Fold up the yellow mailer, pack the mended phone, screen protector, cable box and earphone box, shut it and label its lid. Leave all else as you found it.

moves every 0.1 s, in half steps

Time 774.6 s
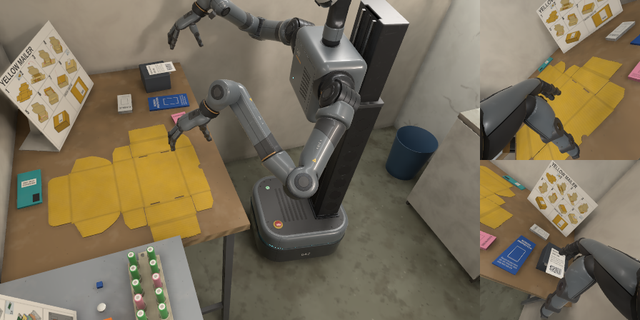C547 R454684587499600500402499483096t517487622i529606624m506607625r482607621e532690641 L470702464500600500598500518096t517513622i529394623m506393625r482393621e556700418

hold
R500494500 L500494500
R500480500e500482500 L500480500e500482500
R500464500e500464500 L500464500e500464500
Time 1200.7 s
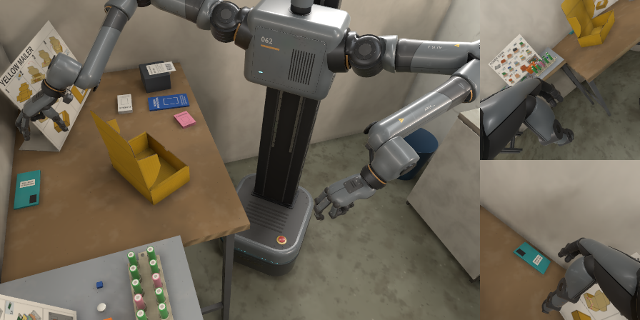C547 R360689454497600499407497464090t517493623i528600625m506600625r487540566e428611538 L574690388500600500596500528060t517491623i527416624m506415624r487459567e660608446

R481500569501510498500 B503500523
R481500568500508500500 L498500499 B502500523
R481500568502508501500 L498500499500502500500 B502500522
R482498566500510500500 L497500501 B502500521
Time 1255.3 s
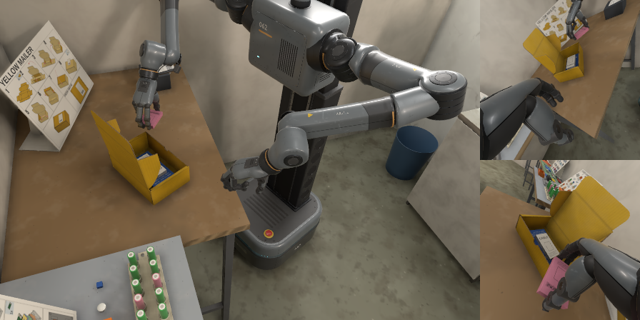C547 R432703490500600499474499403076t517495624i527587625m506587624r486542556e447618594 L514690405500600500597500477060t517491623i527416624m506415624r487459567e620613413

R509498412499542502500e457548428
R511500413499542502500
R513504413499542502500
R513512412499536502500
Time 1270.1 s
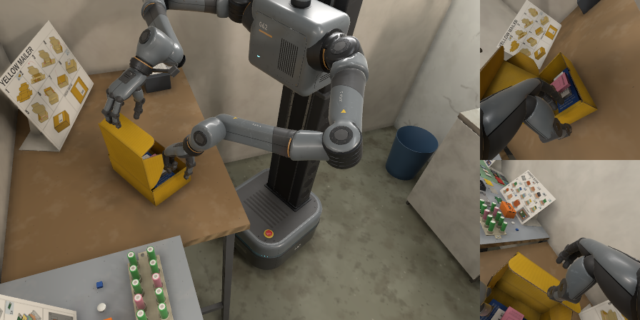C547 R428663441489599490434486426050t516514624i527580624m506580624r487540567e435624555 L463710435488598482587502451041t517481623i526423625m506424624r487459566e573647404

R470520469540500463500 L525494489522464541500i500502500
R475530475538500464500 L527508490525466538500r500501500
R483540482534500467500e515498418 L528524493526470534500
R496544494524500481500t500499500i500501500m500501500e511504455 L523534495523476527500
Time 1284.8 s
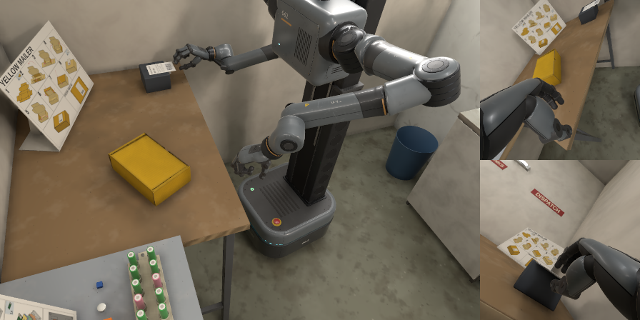C547 R443714596420550467454413481024t517527623i525567624m506567624r487540567e576686614 L520699427506600498594493466044t517484623i526423624m506423624r487460566e619609421

R465498486
R467500487
R480500491
hold
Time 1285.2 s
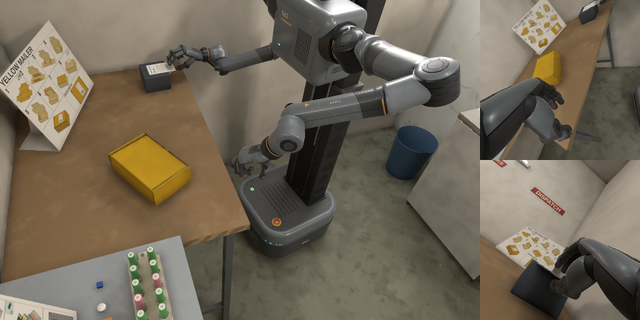C547 R437714594420550467454413481024t517527623i525567624m506567624r487540567e570689614 L520699427506600498594493466044t517484623i526423624m506423624r487460566e619609421

hold
Rt500502500i500499500m500498500
Rt500504500i500497500m500496500
Rm500496500
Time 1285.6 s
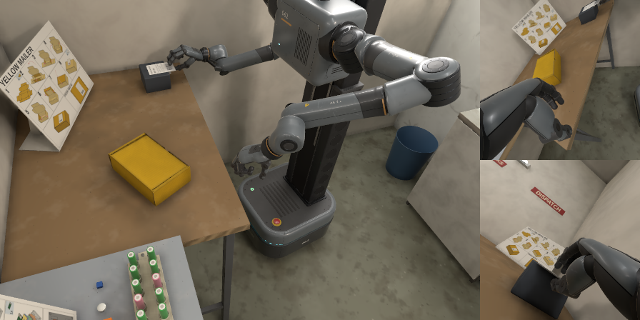C547 R437714594420550467454413481019t517530623i525565624m506564624r487540567e570689614 L520699427506600498594493466044t517484623i526423624m506423624r487460566e619609421

Rt500503500i500497500m500496500
Rt500503500i500497500m500496500
Ri500497500m500496500
Rt500503500i500497500m500495500
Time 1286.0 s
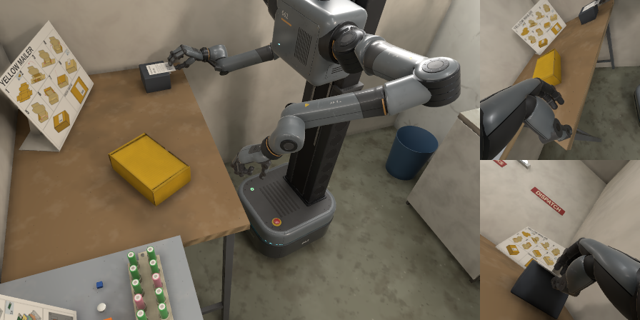C547 R437714594420550467454413481011t517533623i525562624m506559624r487540567e570689614 L520699427506600498594493466044t517484623i526423624m506423624r487460566e619609421

Rt500503500i500496500m500495500
Rt500503500m500495500
Rt500503500i500496500m500495500
Rt500503500i500496500m500496500
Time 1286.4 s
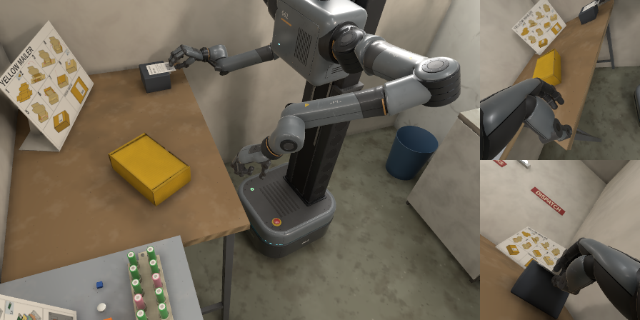C547 R437714594420550467454413481004t517535623i524558624m506554625r487540567e570689614 L520699427506600498594493466044t517484623i526423624m506423624r487460566e619609421

Rt500499500i500496500m500500499
Ri500496500m500501499
Ri500496500
Rt500507498i500499499m500496499
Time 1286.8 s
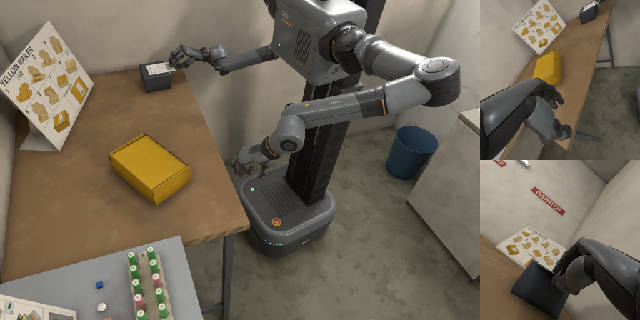C547 R437714594420550467454413481003t517535623i524553625m506555624r487540567e570689614 L520699427506600498594493466044t517484623i526423624m506423624r487460566e619609421

Rt502518494i500494497m500491496r500500498
Rt503528488i499489494m500487493r500500497
Rt503527488i499488494m500486492
R500500500500498500500i499487494m500484491r500500497
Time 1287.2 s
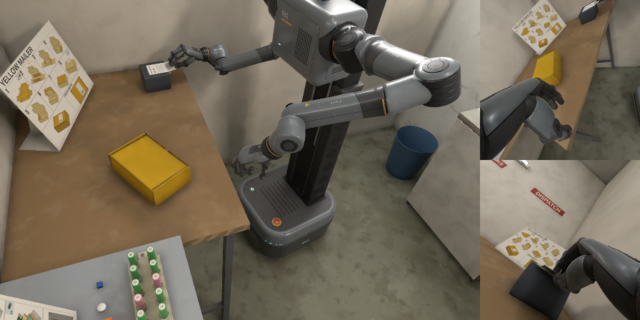C547 R437713594420549467454413481000t517541622i524553623m506554624r487540564e570689614 L520699427506600498594493466044t517484623i526423624m506423624r487460566e619609421

R498482499499498504500r500500497
R496460499496500507500r500500497
R496446499495500509500t504523489m500486492r500500497
R498442499495500509500
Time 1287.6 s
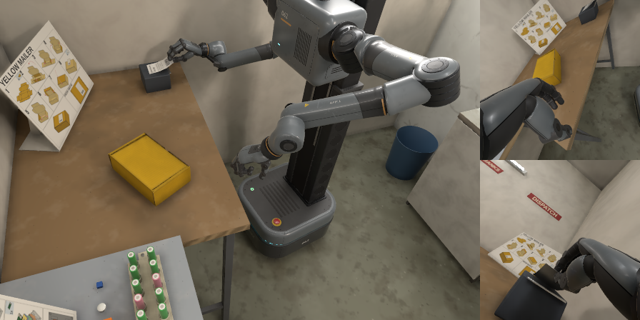C547 R436706593418545465459411483000t517542622i524553623m506552624r487540560e570689615 L520699427506600498594493466044t517484623i526423624m506423624r487460566e619610421

R498444499496500511500i499487494r500501497
R494446498496500511500
R494444498494500511500
R496448499494500511500r500501499
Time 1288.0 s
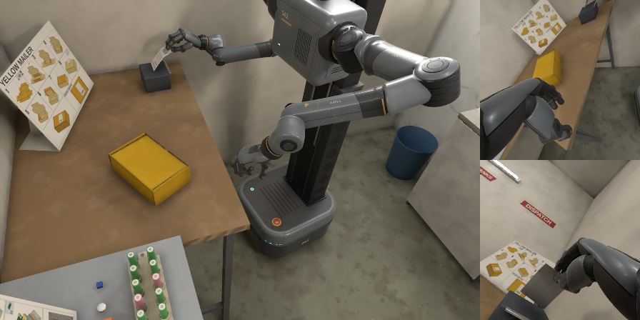C547 R435693593414537464466407486000t517542622i524553624m506552624r487541557e571689615 L520699427506600498594493466044t517484623i526423624m506423624r487460566e619609421

R498468499
hold
hold
hold
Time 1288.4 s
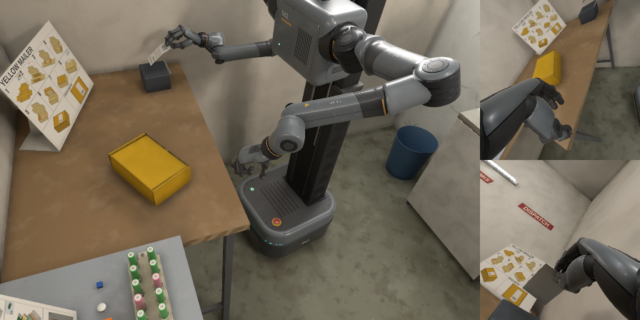C547 R435689593413534464468406487000t517542622i524553624m506552624r487542557e570689614 L520699427506600498594493466044t517484623i526423624m506423624r487460566e619609421

hold
hold
R499498497
hold
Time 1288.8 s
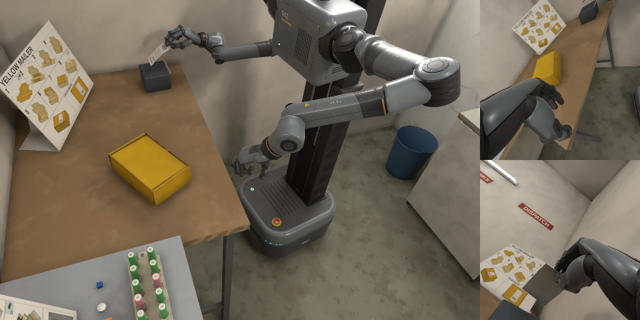C547 R435689593413534464468406487000t517542622i524553624m506552624r487542557e570689614 L520699427506600498594493466044t517484623i526423624m506423624r487460566e619609421

hold
hold
hold
Re501488522
Re500478538
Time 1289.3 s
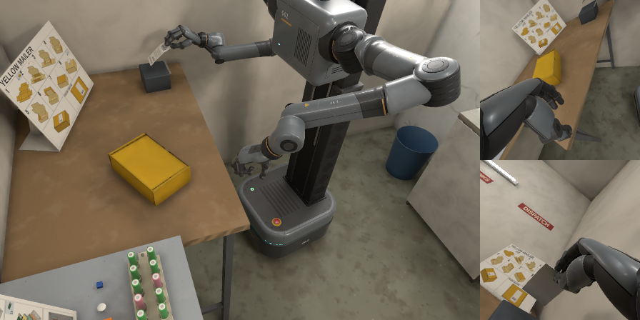C547 R435689592413534463468406487000t517542622i524553624m506552624r487542557e570688616 L520699427506600498594493466044t517484623i526423624m506423624r487460566e619609421

Re498476542
Re497476541
Re497474541
Re495472540
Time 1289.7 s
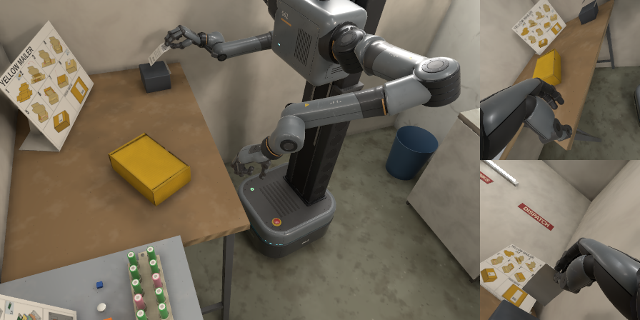C547 R435689593413534463468406487000t517542622i524553624m506552624r487542557e570683625 L520699427506600498594493466044t517484623i526423624m506423624r487460566e619610421

R500500500e493470540
Re488468540
Rt504522490i499486493r500501500e486466542
Re483462543
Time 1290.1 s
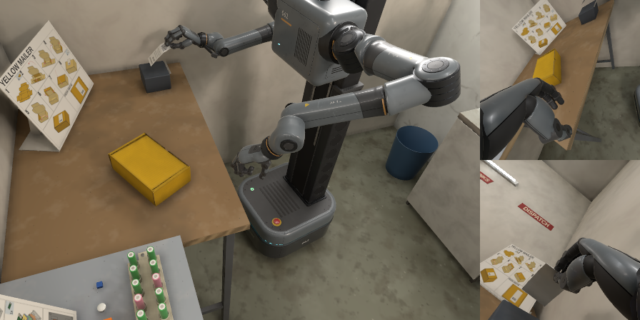C547 R435689593413534463468406487000t517542622i524553623m506552624r486542557e567676634 L520699427506600498594493466044t517484623i526423624m506423624r487460566e619610421

Re479458544
Re474454546
Re469448547
Re461444546
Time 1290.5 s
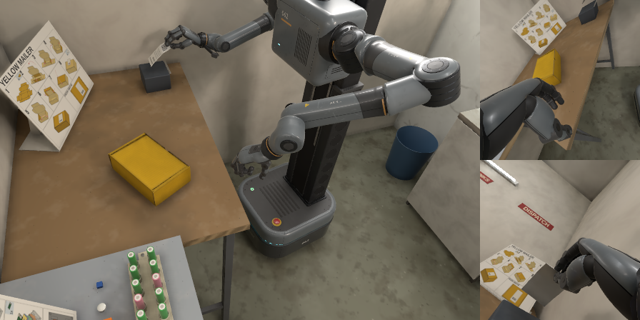C547 R435689592413534463469406487000t517542622i524553623m506552623r486543557e562665644 L520699427506600498594493466044t517484623i526423624m506423624r487460566e619610421

Re455440544
R498498474502498501500e457464528
R495492435500494500500e467506504
R491488408500490500500e473536487
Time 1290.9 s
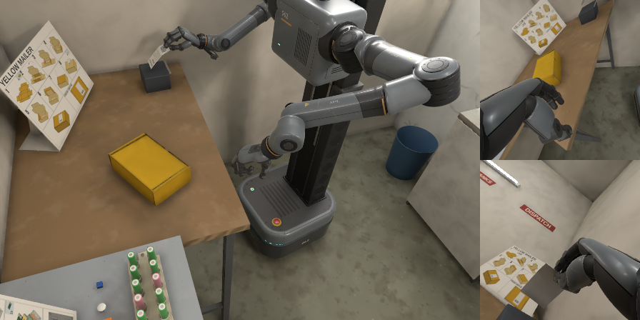C547 R435688589414534463469406486000t517542622i524553623m506552623r486543557e553659650 L520699427506600498594493466044t517484623i526423624m506423624r487460566e619610421

R491488402501490498500e475544481
R492488404500488500500e474548476
R494488407500488500500e472550471
R492490404500488500500e469552468
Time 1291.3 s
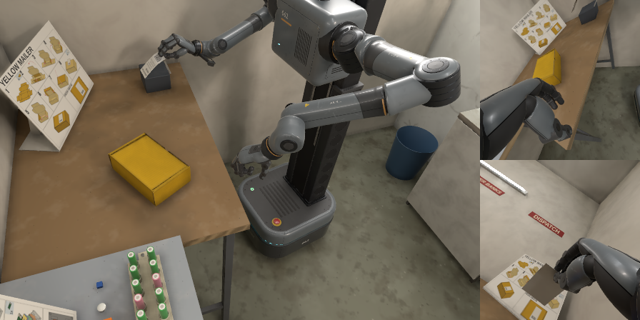C547 R433686565417534455470406484000t517542622i524553623m506552623r486543557e547670644 L520699427506600498594493466044t517484623i526423624m506423624r487460566e619609421

R493492403500488500500e466554463
R492494404500488500500e465552459
R492498404501488498500e462548456
R492502404501488498500
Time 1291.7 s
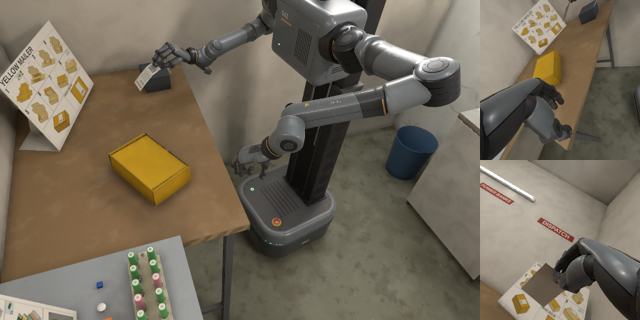C547 R431684546421534449472406482000t517541622i524553623m506551623r486543557e539681635 L520699427506600498594493466044t517484623i526423624m506423624r487460566e619609421

R493502403500488500500
R493502403500488500500
R492502404500490500500
R492502404501490498500
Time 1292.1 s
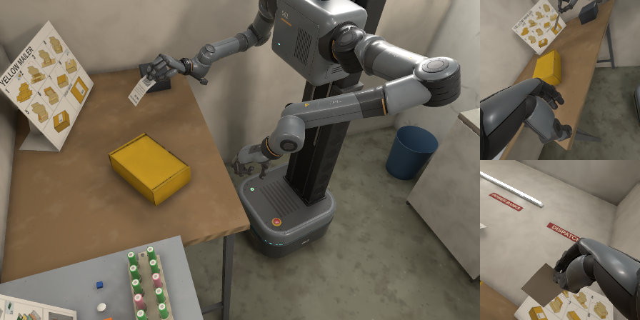C547 R430685522426533442474406479000t517541622i524553623m506551623r486543557e529689624 L520699427506600498594493466044t517484623i526423624m506423624r487460566e619609421

R492504404501488498500
R492504404500488500500
R492504404500488500500
R492502404501488498500
